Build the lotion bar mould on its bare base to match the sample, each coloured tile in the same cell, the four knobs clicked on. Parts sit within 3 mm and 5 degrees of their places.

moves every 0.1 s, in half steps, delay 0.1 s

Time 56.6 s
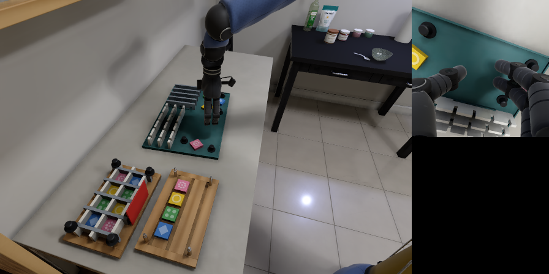C545 R509636423500600499504499400044t500466677i515532678m485533678e605491409

R529504588502534499500
R528504591503534501500
R527502589503532501500
R527502589502534499500
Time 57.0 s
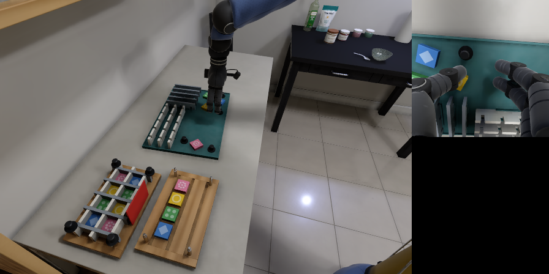C545 R516638443500600500479500402044t500466677i515532678m485533678e609495413

R528504586500534500500
R526502583500530500500e502542517
R520500566503524501500
R515500541502516499500
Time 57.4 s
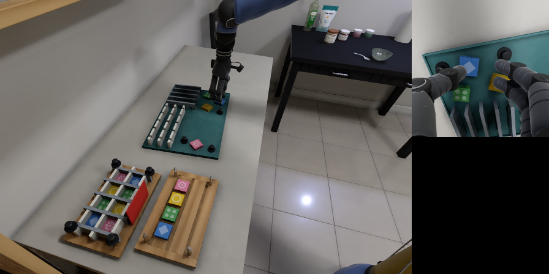C545 R522639464500600499454499411044t500466677i515532678m485533678e613502418

R508498516502508499500
R502496504
hold
hold
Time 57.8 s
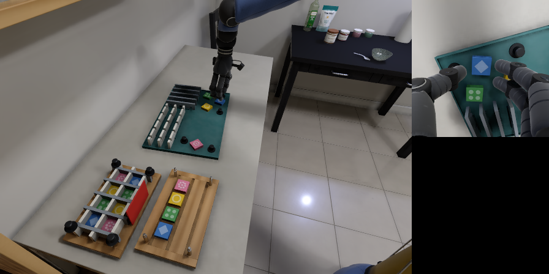C545 R523639467500600499451500413044t500466677i515532678m485533678e613503418

hold
hold
R499498494
hold
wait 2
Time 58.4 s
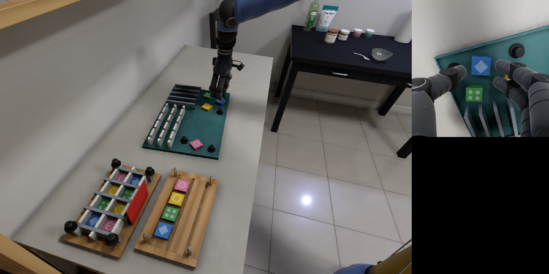C545 R523639466500600500451500413044t500466677i515532678m485533678e613503418

R500514496
R501532493
R501538493
R500530496503502501500
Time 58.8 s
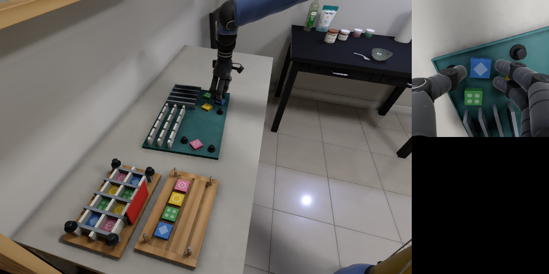C545 R523643466500600499451500413044t500466677i515532678m485533678e612505418

R501516497
hold
hold
Rt500505500i500495500m500496500
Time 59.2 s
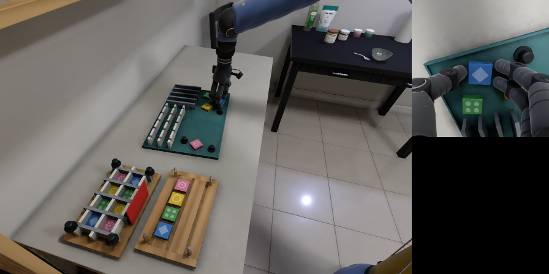C545 R523648466500600500450500413044t500466677i515532678m485533678e612507419

Rt500506500m500495500
Rt500506500i500494500
Rt500501500i500499500m500495500
Rt500503499i500498499m500498500
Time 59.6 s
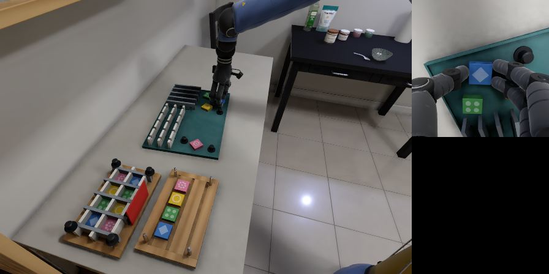C545 R523648466500600500450500413036t500471677i515529679m485529678e612507419

Rt500507498i500495499m500496499
Rt500511497i500492498m500494498
Rt500511497m500493498
Rt500511497i500491498m500492498
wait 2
R501474493500498500500
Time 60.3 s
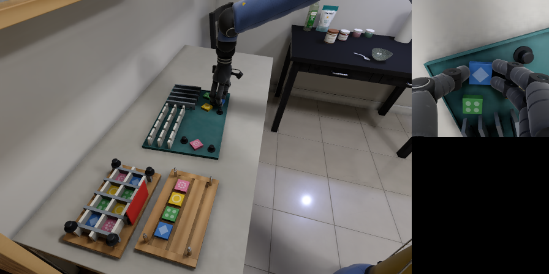C545 R523648466500600501450500413034t500472677i515528678m485528678e612507419

R499452485500494500500
R497450466500486500500
R493464444500478500500
R490478423500468500500
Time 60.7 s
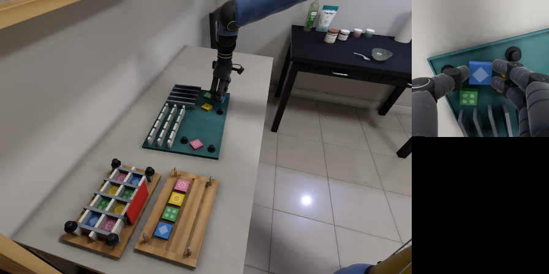C545 R522640460500600501457500410034t500472677i515528678m485528678e614499417

R485488409499462498500
R485490405499460498500
R485492405498460501500
R487490404498460501500
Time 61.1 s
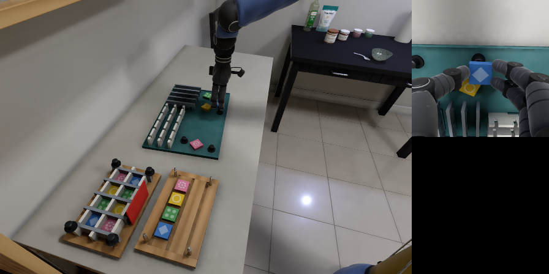C545 R519637441500600501485501401034t500472677i515528678m485528678e612492413

R487490404500462500500e477490484
R487490404500460500500
R487490404498460501500
R485490405498462501500
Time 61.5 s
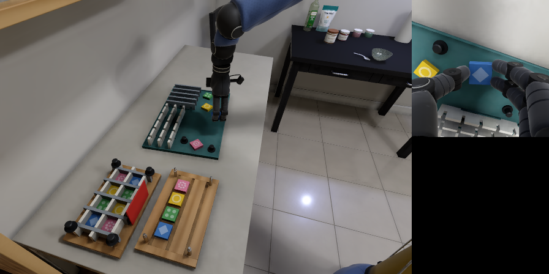C545 R516636423500600501512501401034t500472677i515528678m485528678e610488410

R485490405499460498500
R487492404499460498500
R485492405498460501500
R485490405498460501500e465504483
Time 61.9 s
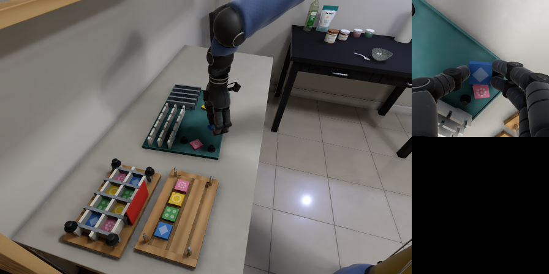C545 R513635402500600501542501409034t500472677i515528678m485528678e605484405

R488490406500462500500e463504482
R488492406500462500500e459504480
R488492406500460500500
R488492406498460501500
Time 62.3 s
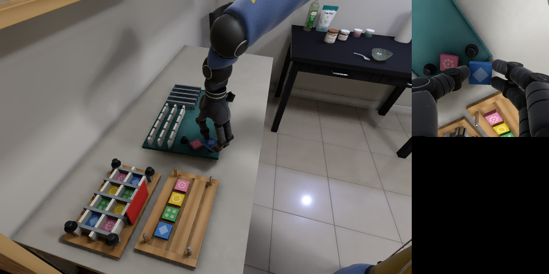C545 R509633381500600501567501426034t500472677i515528678m485528678e598482401

R486490407498460501500
R486490407500460500500
R486490407500462500500
R491492416500466500500
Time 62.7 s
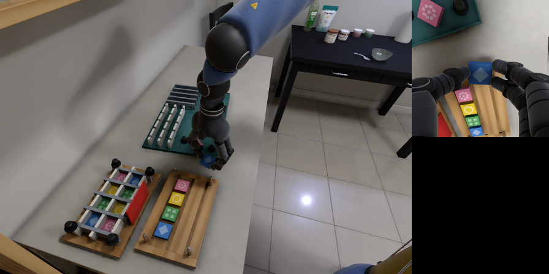C545 R505632357499600501589501454034t500472677i515528678m485528678e588482394

R493496430498470501500
R495506453497480499500
R498514477500490500500
R500510491
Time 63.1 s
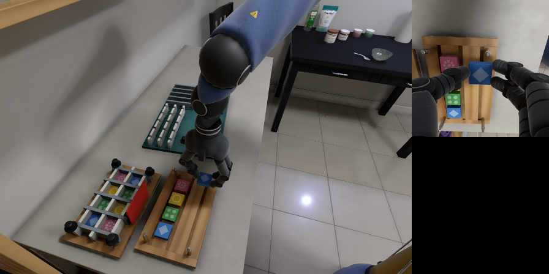C545 R503633344500600501596500472034t500472677i515528678m485528678e582484390

R501500497498500501500
R503496501
hold
hold
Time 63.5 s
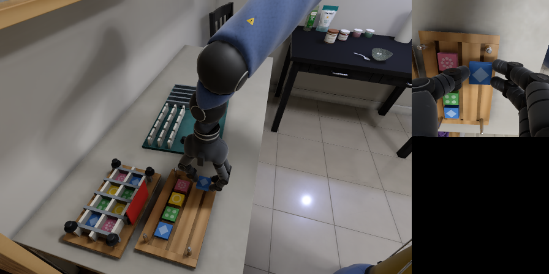C545 R503634344500600501596501473034t500472677i515528678m485528678e582484391

hold
R503496501
R505496502
R505496502
hold
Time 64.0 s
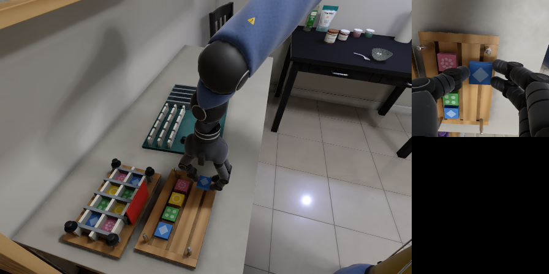C545 R503634344499600501596501472034t500472677i515528678m485528678e582484391

hold
R500512500502500499500
R497528499
R497536499502500499500
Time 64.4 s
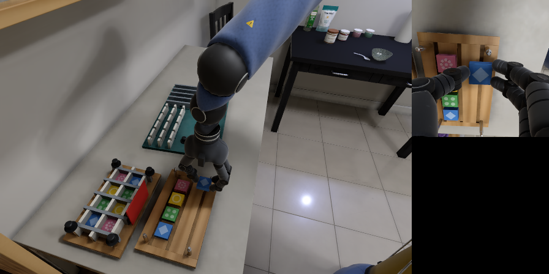C545 R503636344500600501596500473034t500472677i515528678m485528678e581485390

R500536500
R503532501
R503524501e484528503
R504512498
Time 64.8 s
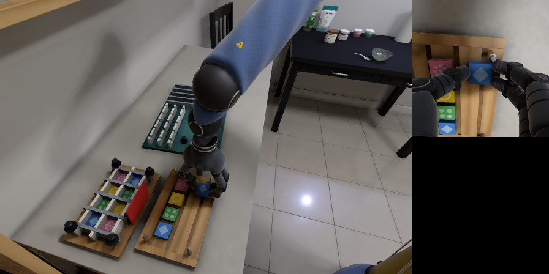C545 R502644344500600502596500472034t500472677i515528678m485528678e577490390

hold
hold
R503496501500502500500
R503498501t500508497i500493498m500494498
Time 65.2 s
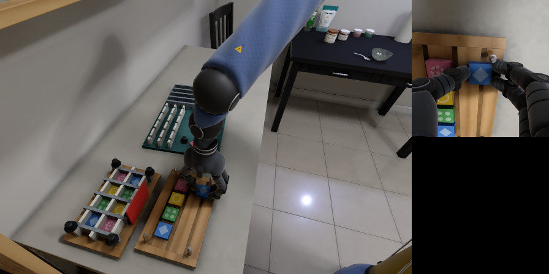C545 R503646344500600502596500472034t500472677i515528678m485528678e576492390

Rt500503499i500498499m500498499
Rt500499500i500501500m500501500
Rt500498500i500502500m500502500
Rt500497500i500503500m500503500
Rt500496500i500504500m500504500
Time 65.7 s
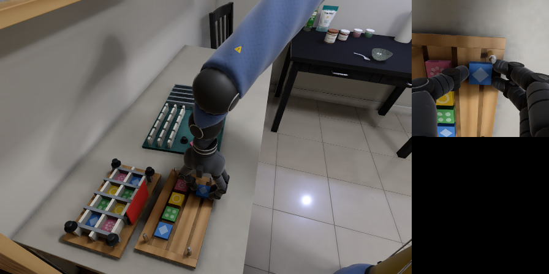C545 R503646344500600502596500472038t500470677i515529678m485530678e576492390

Rt500495500i500504500m500504500
Rt500497500m500502500
hold
hold
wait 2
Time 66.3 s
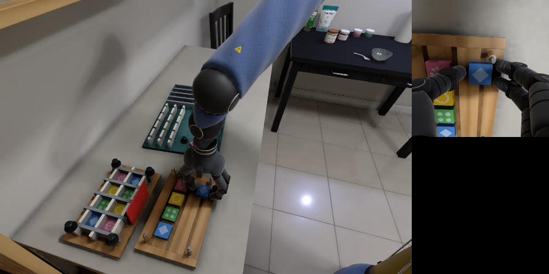C545 R503646344500600502596500472046t500465677i515534678m485533678e576492390

R502496499501500502500
R504492498503500510500
R506490499506500517500
R508490498507500523500
R506490499508500525500
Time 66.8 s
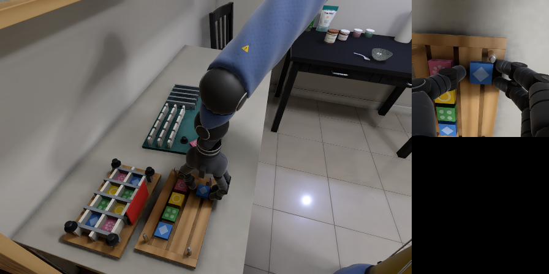C545 R503645344494600504596507472046t500465677i515534678m485533678e578490391

R501490502505498520500
R496494502503500512500
R492496502
R488496503
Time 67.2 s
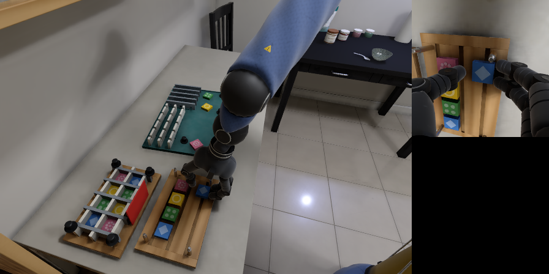C545 R502644344479598509594522473046t500465677i515534678m485533678e581487392

R488498503
R492498502
R495496503
R496496502
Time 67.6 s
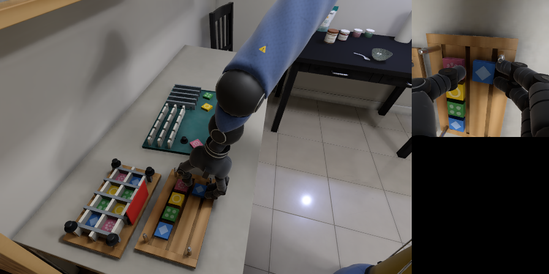C545 R499644345479597509594522473046t500465677i515534678m485533678e580488392

hold
hold
hold
R501496502500498500500
R498496501500496500500
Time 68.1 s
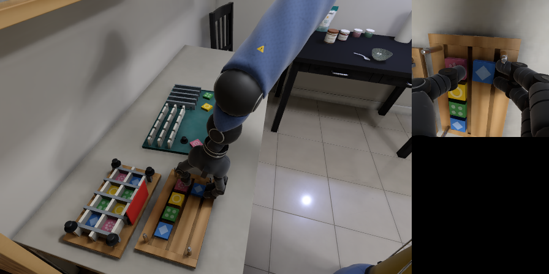C545 R499644345479597509594522473046t500465677i515534678m485533678e580488392

R498496501500496500500
R498498501
hold
hold
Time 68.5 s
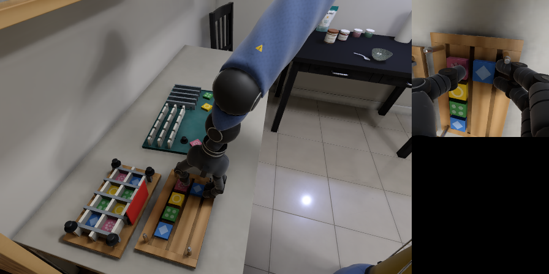C545 R498644345479598508594522475046t500465677i515534678m485533678e580488392

R504496500
hold
hold
hold
R504472498
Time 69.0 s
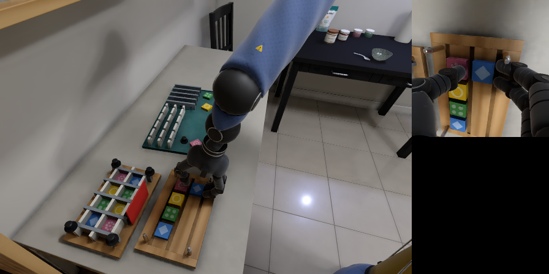C545 R498644345479597508594522475046t500465677i515534678m485533678e580488392

R504446500
R508436503500498500500
R507442510498496501500m500501500
R507464534499490498500
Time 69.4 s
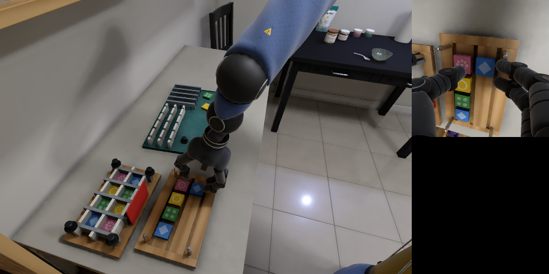C545 R498635346479597508594522475046t500465677i515534678m485533678e585483392

R505486557499482498500
R506498577498478496500
R508502591498474496500
R509502598498472496500e530498517
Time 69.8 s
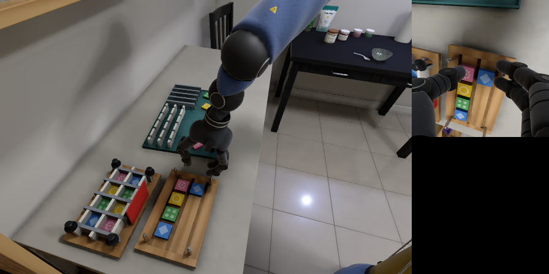C545 R500631360481598504597520489047t500465677i515534678m485534678e595476395

R509504598500472496500e520502515
R507504599500472496500
R506504597500472496500
R508504596501472497500
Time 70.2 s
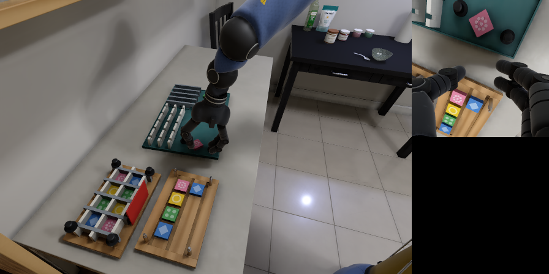C545 R501632379483599500598516508047t500465677i515534678m485534678e599475397

R508502596501474497500
R509502598500474496500
R507504599502472495500
R506504597503472496500
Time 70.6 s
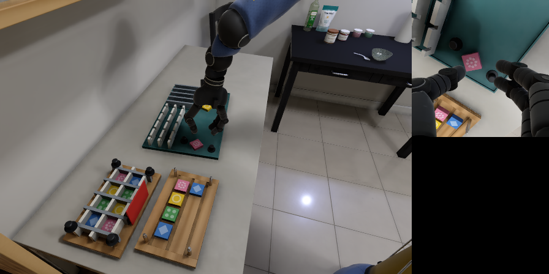C545 R503634401487599497595513529047t500465677i515534678m485534678e600474397

R507504594503472496500
R507504594503472496500e471526500
R507504594503472496500e470532501
R508504596503472496500
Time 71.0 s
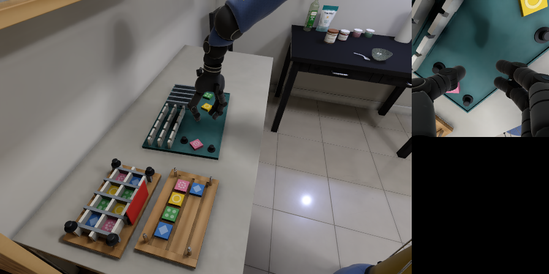C545 R505635423492600495586509549047t500465677i515534678m485534678e596476396

R507504594505474497500
R508504596505472497500
R507502594504472498500
R507504594505472497500
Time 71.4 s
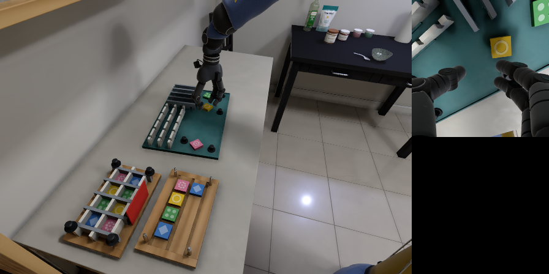C545 R506637445496600496574506567047t500465677i515534678m485534678e590481395

R507504594505474497500
R507504592505474497500
R507504588505474497500
R506502568504480498500
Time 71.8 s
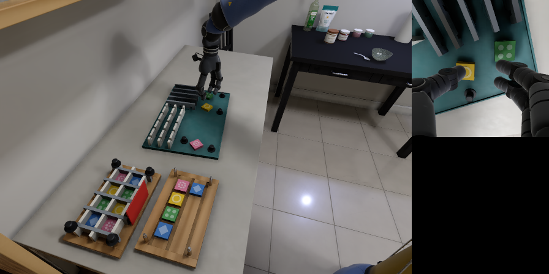C545 R508638469499600498556502583047t500465677i515534678m485534678e582493396

R506500544504486500500
R505498520
R502496504
hold
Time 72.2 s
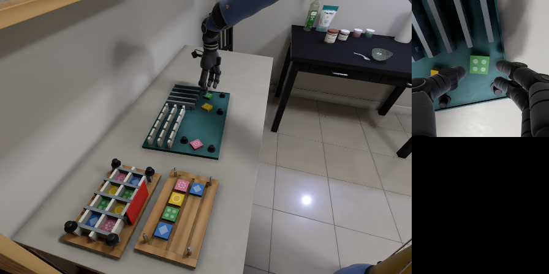C545 R509639478500600500548500588047t500465677i515534678m485534678e581497397

hold
hold
hold
hold
R500496496
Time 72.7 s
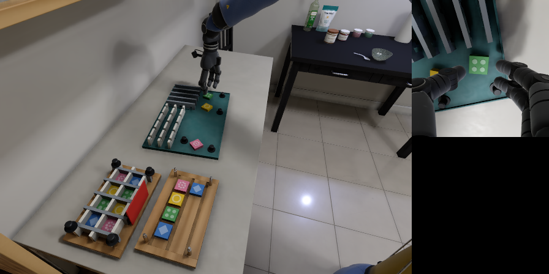C545 R509639478500600500548500588047t500465677i515534678m485534678e580497397

hold
hold
hold
R500516496
R500534496
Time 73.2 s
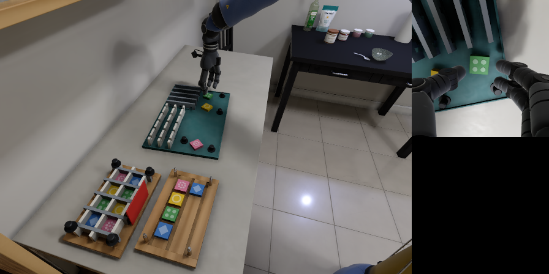C545 R508639478500600500548500588047t500465677i515534678m485534678e580497397

R500540496
R498532496500502500500
R501514497
R504500498
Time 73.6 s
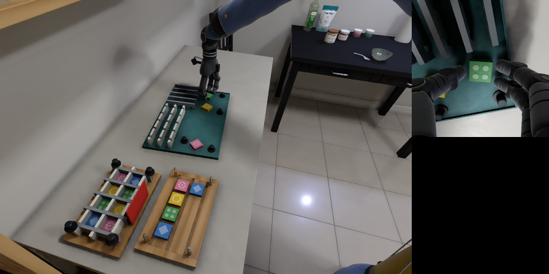C545 R508648477500600499549500587047t500465677i515534678m485534678e579502398

Ri500501500
Rt500505500i500496500m500496500
Rt500506500i500495500m500495500
Rt500506500m500495500
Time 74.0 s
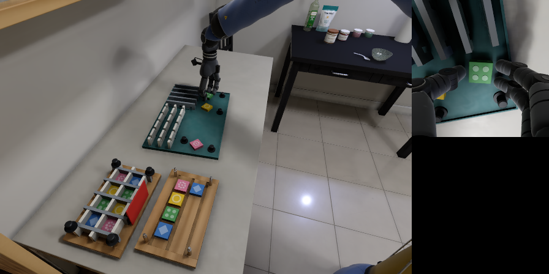C545 R508648477500600500549500587045t500466677i515533678m485534678e579502398

Rt500505500i500495500m500495500
R501498497t500501500i500495500m500495500
Rt500502499i500499500m500499500
Rt500506498i500497499m500497499
Rt500510497i500495498m500495498
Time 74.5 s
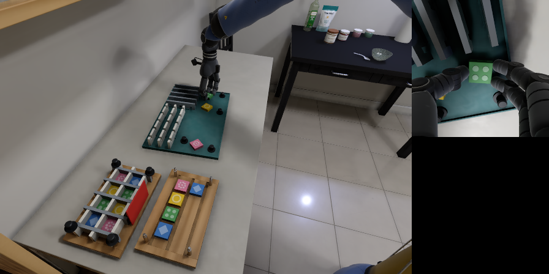C545 R508648477500600500549500587036t500470677i515529678m485529678e578502398

Rt500512497i500493498m500493498
Rt500510497
Rt500510497i500492498m500492498
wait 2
R500478491e502506504
R500460482500504500500
